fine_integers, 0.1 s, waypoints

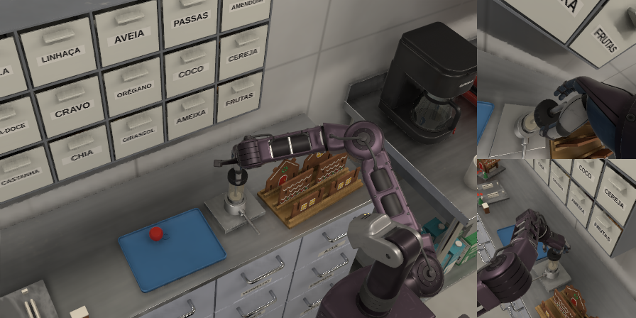R 598 -65 178, 3 2 -100, 86 -51 2, 61, tips 12 2 104, 20 76 105, 5 76 105, -8 34 53, -18 33 48. Base. Camera -207 556 1322, 54 -42 -73, -56 -83 6
59812,-6511,17781,-27283,-15501,-635,6092,1202,242,10411,1973,7596,10487,509,7592,10495,-800,3411,5325,-1819,3329,4841,0,0,0

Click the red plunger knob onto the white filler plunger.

59820,-5971,22151,-26997,-14753,-2334,6078,1235,291,10413,2018,7643,10461,495,7624,10482,-799,3410,5397,-1827,3363,4777,5,4,1
